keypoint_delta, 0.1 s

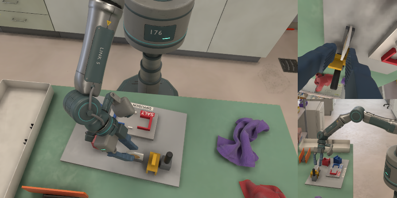R -9 678 259, 52 85 -11, 21 0 98, 22. Camera 760, 6 83 56, 100 -7 0

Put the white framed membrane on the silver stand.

R510520497500499498500499498
